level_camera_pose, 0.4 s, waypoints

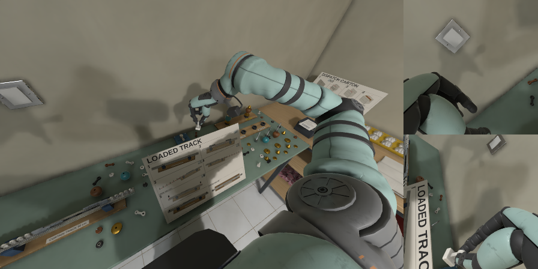R -1 281 346, -4 99 10, -96 -7 29, 0, tips 13 32 104, 15 43 105, 5 38 52. L -442 220 127, 0 100 0, 60 0 -80, 14, tips 13 -21 104, 13 -58 105, 6 -37 62. Base. Head -30 41. Camera 647, 3 70 71, 100 -4 0
R500570337496599510404493529000t500500500i500500500m500500500 L390555282500600500560500420014t500500500i500500500m500500500 B500500500 E500500

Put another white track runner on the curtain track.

R468573326497600508426492567000t501507498i501493498 L389555282500600500560500420014i500501500
